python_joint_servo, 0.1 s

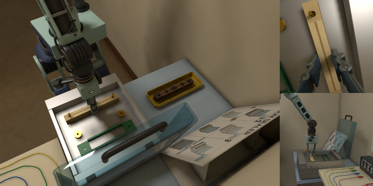R joints 40 23 27 125 -17 36 -82, 399 -107 132, -1 1 -100, -99 15 1, 25. Torso joints 364. Base. Camera 820 -252 805, -43 39 -81, 63 77 4
arm.servo_j([0.691, 0.404, 0.463, 2.175, -0.294, 0.633, -1.438])
arm.gripper.move(0.025)
torso.move(0.364)
base.move(0.000, 0.000, 0.000)

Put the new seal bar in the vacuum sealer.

arm.servo_j([0.692, 0.403, 0.464, 2.174, -0.292, 0.634, -1.442])
arm.gripper.move(0.000)
